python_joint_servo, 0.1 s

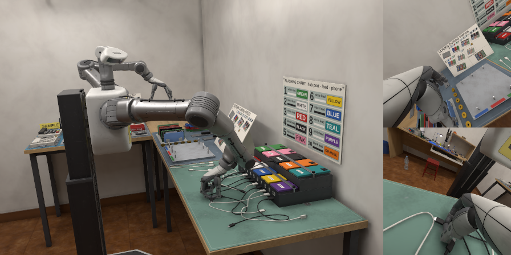R joints 83 65 -121 92 -52 70 46, 437 -331 2, -3 -14 -99, -92 39 -2, 0, tips 18 43 122, 19 59 123, 7 47 77, -11 43 68. L joints 77 139 -73 129 -70 52 -169, 356 449 333, 0 0 -100, -100 0 0, 104, tips 9 10 133, 25 -112 135, 6 -113 135, -11 -113 131. Torso joints 713. Base. Camera 86 -1536 633, 22 95 -24, 97 -24 -5
right.servo_j([1.444, 1.129, -2.114, 1.609, -0.915, 1.229, 0.807])
right.gripper.move(0.000)
right.move_thumb(0.018, 0.043, 0.122)
right.move_index(0.019, 0.059, 0.123)
right.move_middle(0.007, 0.047, 0.077)
right.move_ring(-0.011, 0.043, 0.068)
left.servo_j([1.350, 2.420, -1.272, 2.248, -1.227, 0.902, -2.958])
left.gripper.move(0.104)
left.move_thumb(0.009, 0.010, 0.133)
left.move_index(0.025, -0.112, 0.135)
left.move_middle(0.006, -0.113, 0.135)
left.move_ring(-0.011, -0.113, 0.131)
torso.move(0.713)
base.move(0.000, 0.000, 0.000)

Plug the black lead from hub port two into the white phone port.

right.servo_j([1.442, 1.128, -2.114, 1.608, -0.916, 1.228, 0.806])
right.move_thumb(0.019, 0.050, 0.119)
right.move_index(0.020, 0.053, 0.120)
right.move_middle(0.007, 0.047, 0.074)
right.move_ring(-0.011, 0.044, 0.066)
left.servo_j([1.350, 2.420, -1.271, 2.248, -1.227, 0.903, -2.957])
